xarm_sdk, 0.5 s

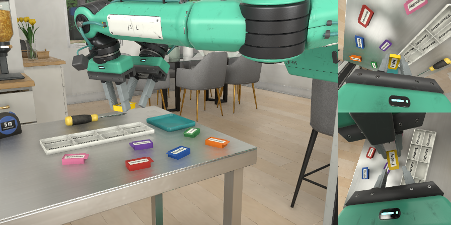R 611 -108 109, 46 32 -83, 57 -82 0, 44. L 657 -76 111, -21 -15 -97, 58 -82 0, 30. Camera 794 664 287, -33 -91 -26, -94 34 -2
right.set_servo_cartesian([610.7, -108.2, 109.3, -179.8, -34.3, 34.7])
right.set_gripper_position(340)
left.set_servo_cartesian([656.6, -75.9, 111.2, -179.9, 14.9, 35.4])
left.set_gripper_position(232)

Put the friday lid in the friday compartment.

right.set_servo_cartesian([605.6, -112.0, 109.3, -179.9, -34.3, 34.7])
right.set_gripper_position(123)
left.set_gripper_position(144)
